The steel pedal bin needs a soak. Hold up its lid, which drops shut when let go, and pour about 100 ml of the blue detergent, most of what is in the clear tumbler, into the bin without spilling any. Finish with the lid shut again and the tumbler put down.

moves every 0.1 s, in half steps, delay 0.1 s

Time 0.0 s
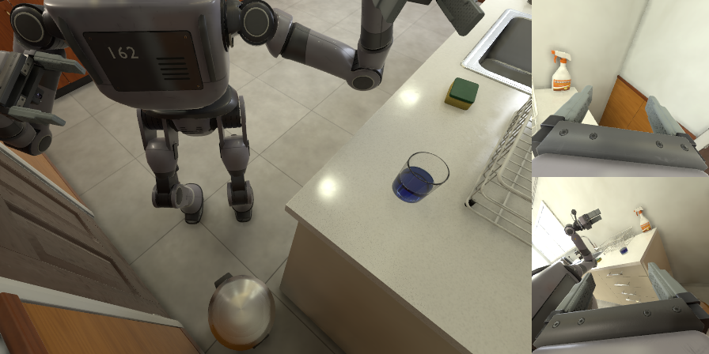C557 R416572345598507483481533407094e337633374 L553533333507508401402481492094e567598401

hold
L507506505503500500500
L518518511509502498500
L532536512517502498500
L545556508527500497500
L551572500533496498500
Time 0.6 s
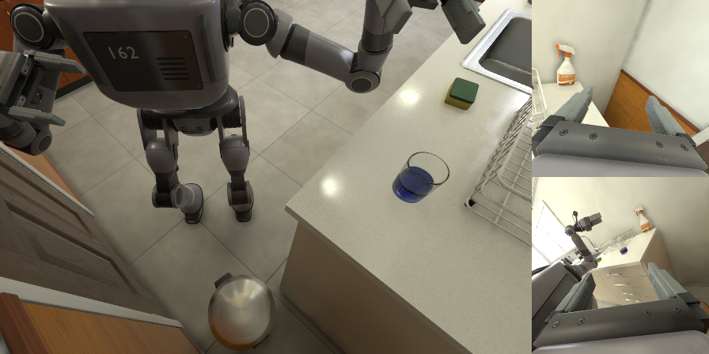C557 R416572345598507483481533407094e337633374 L556537335506514401402483492094e566599401

L553582490536490498500
L552590486534486496500
L549598483531484496500
L546602486527484497500
L542602493523484496500
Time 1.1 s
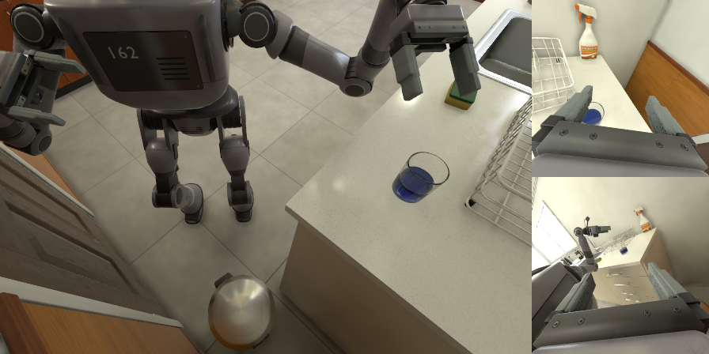C557 R416572345598507483481533407094e337633374 L571563332516546413403491477094e565605404

L537604502523484496500
L532602512523486499500
L527596519524488500500e482536534
L523588525527490503500e493516544
L514564525524492506500e501502537
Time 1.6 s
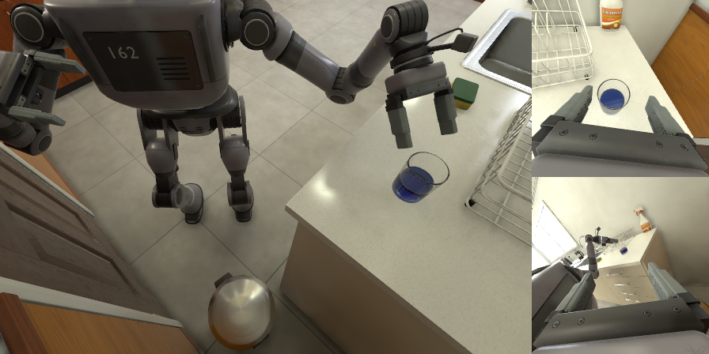C557 R416572345598507483481533407094e337633374 L580591335527563428407499464094e559618410

L507538517515494505500e506494524
L502518509508498503500e506492516
Le506490513
L501500501
hold
